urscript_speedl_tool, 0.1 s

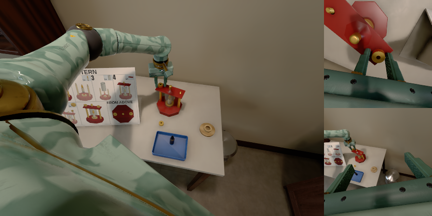R 367 41 81, -11 50 86, 97 -11 20, 110. L -7 529 548, -1 100 -1, -99 -1 -14, 34. Base. Head 37 53. Camera 1489, 0 80 60, 100 0 0

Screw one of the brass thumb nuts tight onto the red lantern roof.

speedl(in_tool([0.000, 0.000, 0.000, 0.00, 0.00, 0.00]), a=5) # right
rq_move(0) # right
speedl(in_tool([-0.005, 0.002, -0.003, -0.01, 0.01, -2.09]), a=5) # left
rq_move(177) # left
set_base([0.000, 0.000, 0.00])
set_head([0.00, 0.00])
